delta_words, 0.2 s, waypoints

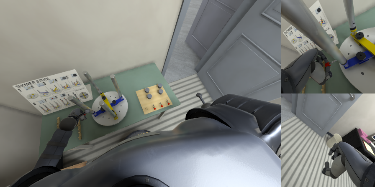R 469 687 204, 0 100 0, 97 0 26, 14, tips 17 26 106, 17 67 107, 6 44 74, -10 40 66, -22 39 59. L -419 699 184, 5 100 3, 62 0 -78, 2, tips 17 -35 106, 18 -58 107, 6 -45 63, -10 -43 55, -22 -42 50. Base. Head -20 62. Camera 821, 0 88 47, 100 0 0

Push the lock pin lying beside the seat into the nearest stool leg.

R right 1 down 1 tipaway 0 open 1t500500500i499500501m500500500r500500500l500500499 L right 3 up 1 away 1 tipaway 0 close 2t504479488i505521485m500500500r500501500l501500500 B500500500 E501500
